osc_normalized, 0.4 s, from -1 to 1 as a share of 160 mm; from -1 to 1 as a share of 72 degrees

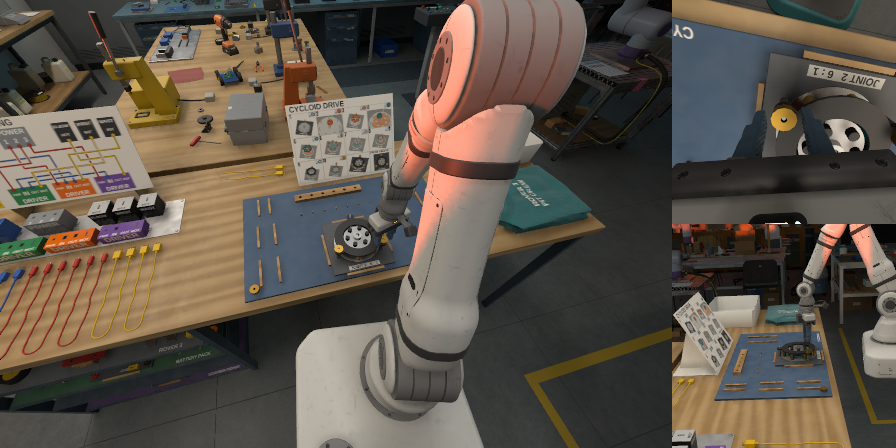R 418 -55 76, 0 0 -100, -39 92 0, 38. Base. Head -6 52. Camera -1 142 708, 61 -7 -79, -11 -99 0

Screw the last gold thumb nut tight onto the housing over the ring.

[-0.023, 0.098, 0.096, 0.000, 0.000, 0.145, 0.32, 0.000, 0.000, 0.000, 0.000, 0.000]
